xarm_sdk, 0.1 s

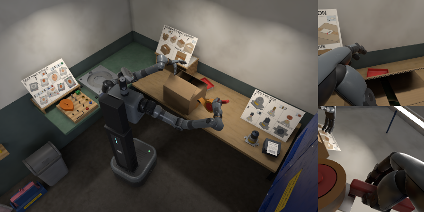R 350 -691 341, 95 -1 -32, 27 56 78, 16, tips 17 29 123, 25 61 125, 6 62 125, -14 43 56. L 560 -253 343, 1 -60 -80, -98 14 -11, 96, tips 17 36 107, 32 -130 106, 6 -131 108, -21 -131 104. Base. Camera -922 -904 1694, 56 34 -75, 50 -87 -2
right.set_servo_cartesian([350.2, -691.1, 341.2, 112.1, 32.1, 101.8])
right.set_gripper_position(141)
right.move_thumb(16.7, 29.0, 123.4)
right.move_index(24.8, 61.0, 124.7)
right.move_middle(5.6, 61.9, 124.8)
right.move_ring(-13.6, 43.2, 56.3)
left.set_servo_cartesian([560.2, -253.1, 343.1, -172.1, -36.0, -102.6])
left.set_gripper_position(850)
left.move_thumb(16.7, 36.1, 106.7)
left.move_index(31.8, -129.9, 106.4)
left.move_middle(5.6, -131.2, 107.5)
left.move_ring(-20.5, -130.9, 103.7)
base.move(0.0, 0.0, 0.0)

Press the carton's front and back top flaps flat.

right.set_servo_cartesian([372.5, -707.2, 293.0, 105.7, 24.3, 98.3])
right.set_gripper_position(13)
right.move_thumb(23.8, 58.7, 111.5)
right.move_index(23.7, 44.7, 117.9)
right.move_middle(5.6, 49.7, 119.5)
right.move_ring(-13.5, 43.2, 56.2)
left.set_servo_cartesian([566.1, -252.9, 304.8, -172.3, -36.0, -102.6])
left.move_thumb(16.7, 36.9, 105.7)
left.move_index(31.8, -129.7, 106.5)
left.move_ring(-21.0, -130.9, 103.7)
base.move(-0.1, 0.0, 0.0)
